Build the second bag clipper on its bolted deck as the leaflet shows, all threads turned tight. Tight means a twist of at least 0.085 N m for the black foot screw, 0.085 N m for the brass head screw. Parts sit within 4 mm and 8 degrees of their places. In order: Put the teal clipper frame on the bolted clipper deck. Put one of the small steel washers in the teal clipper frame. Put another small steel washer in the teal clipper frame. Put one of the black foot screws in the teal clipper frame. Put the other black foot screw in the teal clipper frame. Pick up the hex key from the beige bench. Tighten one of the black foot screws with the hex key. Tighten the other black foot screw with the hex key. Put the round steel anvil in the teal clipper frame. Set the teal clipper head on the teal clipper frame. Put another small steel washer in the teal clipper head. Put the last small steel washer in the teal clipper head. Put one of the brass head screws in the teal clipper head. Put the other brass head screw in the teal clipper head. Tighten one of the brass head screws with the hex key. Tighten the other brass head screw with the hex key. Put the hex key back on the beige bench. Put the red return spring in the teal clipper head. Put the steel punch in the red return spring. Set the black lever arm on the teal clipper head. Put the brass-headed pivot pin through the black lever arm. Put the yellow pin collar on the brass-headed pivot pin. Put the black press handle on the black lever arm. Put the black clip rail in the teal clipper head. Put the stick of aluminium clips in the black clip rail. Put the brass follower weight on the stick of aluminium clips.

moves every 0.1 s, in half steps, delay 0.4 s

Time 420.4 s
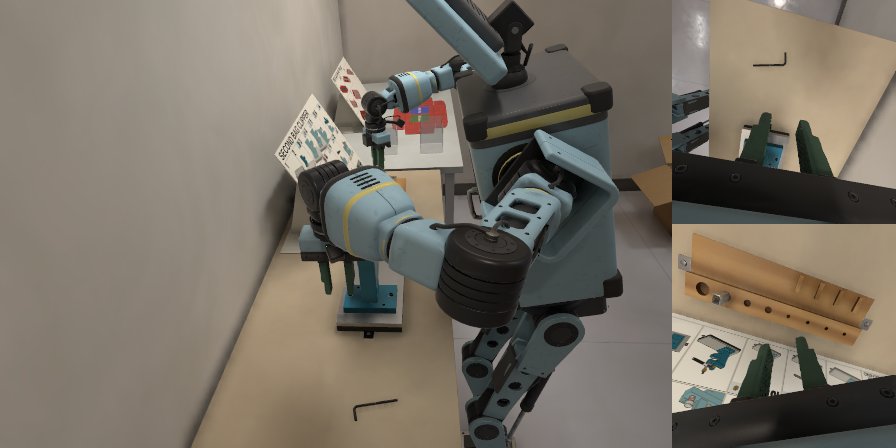C531 R520676633499600499537499407028e595607645 L487641428498600501401498515030e535591367

R509542544502526501500
R501538516502508501500
R499524502
hold
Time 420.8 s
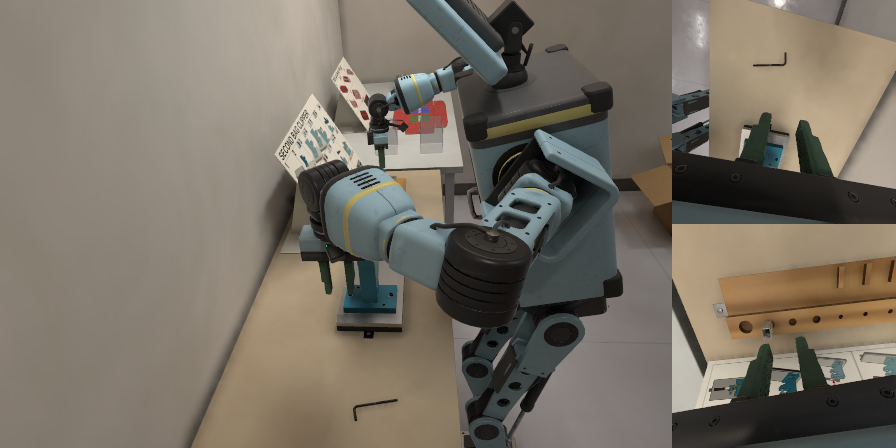C531 R524685655499600499495499400028e598608645 L487641428498600501401498515030e535591367

hold
hold
R502512501
R502526501
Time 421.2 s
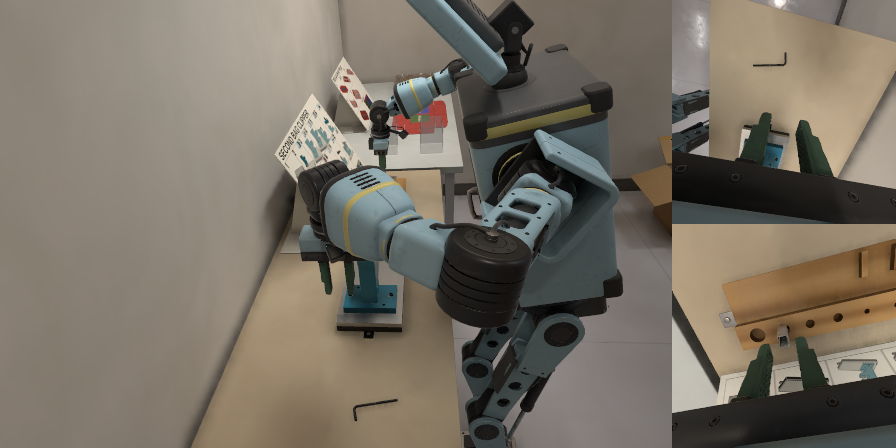C531 R525692661498600499483499401028e596610645 L487641428498600501401498515030e534591367

R500536500498498499500
R500538500
R500530500499500502500
R500518500
R500506500
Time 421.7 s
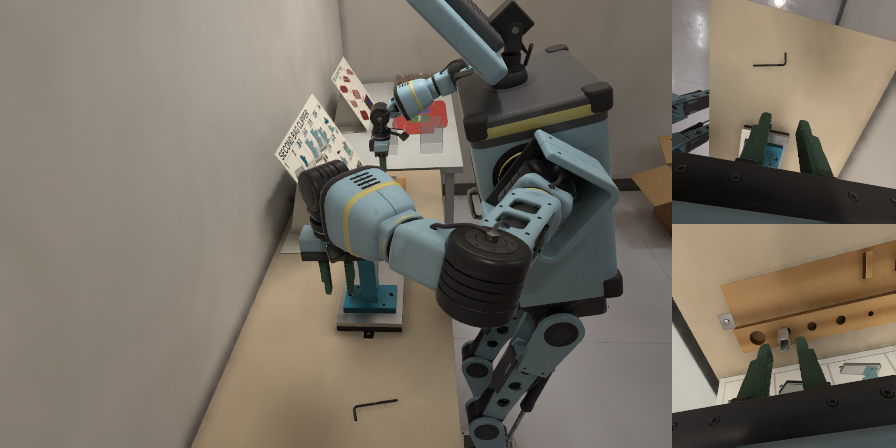C531 R526695661498600499483499401028e595610645 L487641428498600501401498515030e534591367

hold
R500500500500500500472
hold
hold
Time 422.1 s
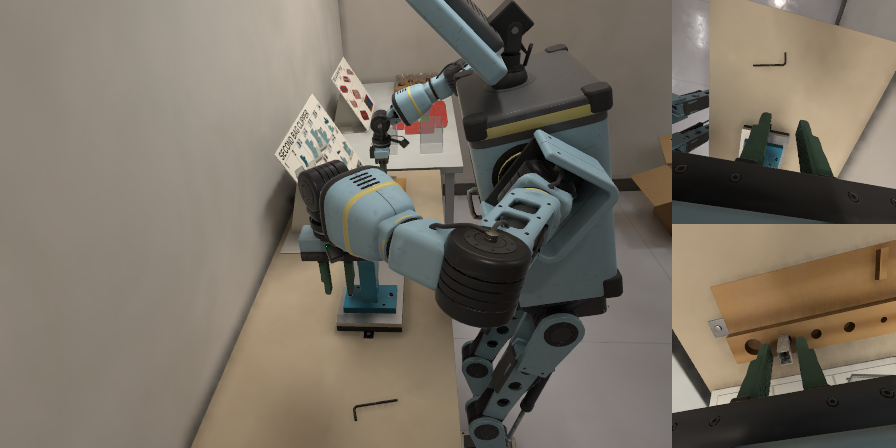C531 R526701661498600498484498401028e593611645 L487641428498600501401498515030e534591367

hold
hold
hold
R500482500
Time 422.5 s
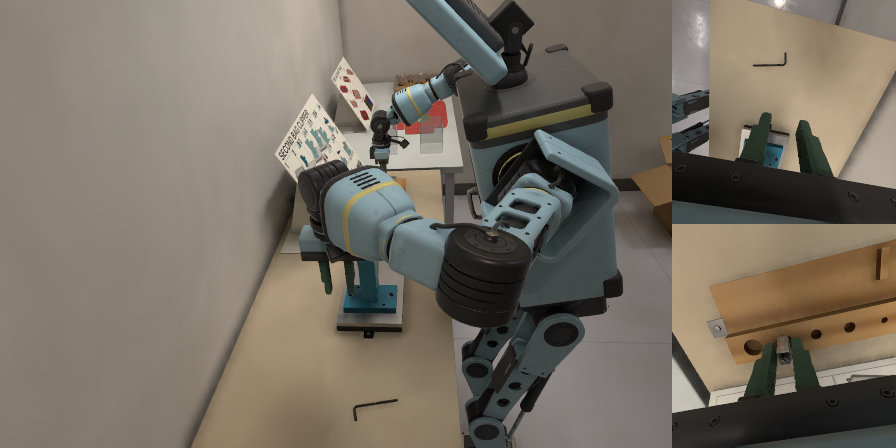C531 R526701661498600498484498401013e593611645 L487641428498600501401498515030e534591367

R499466494
R495454474
R489452449
R484450425
R482450408
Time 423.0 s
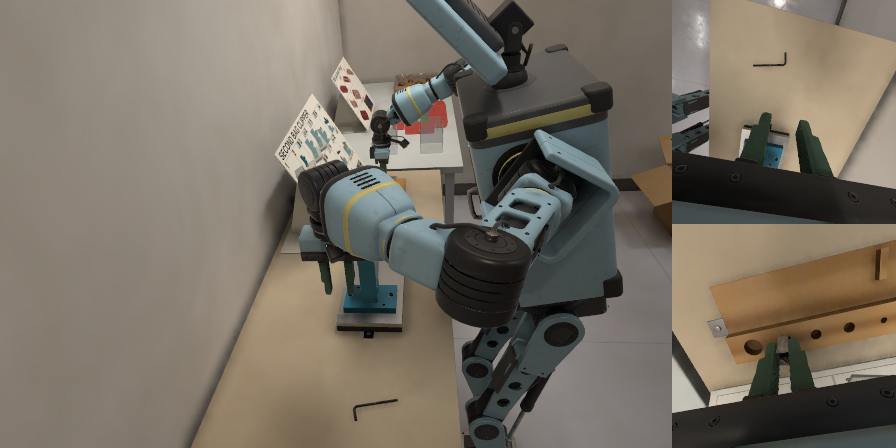C531 R526700661498600499484498401012e593611645 L487641428499600501401498515030e534591367

R479450399
R479450399
R478450400
R479452401
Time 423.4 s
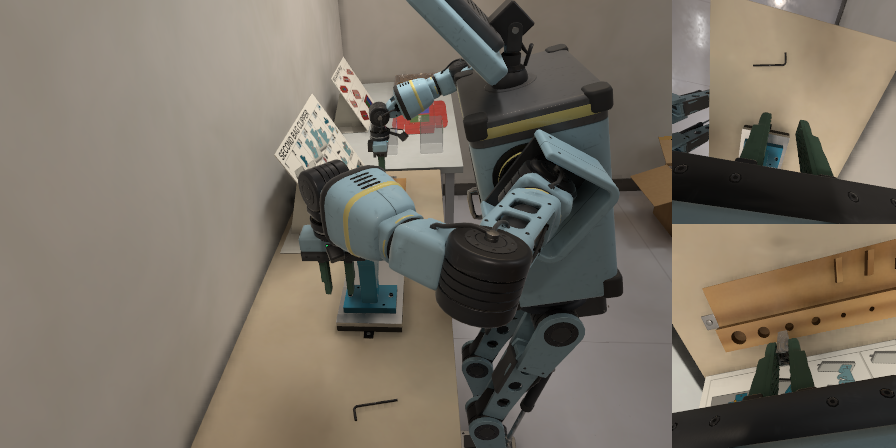C531 R524690651498600499484498401012e597609645 L487641428498600501401498515030e534591367

R479452399e454486498
R479450399
R478448400501500498500
R479450401
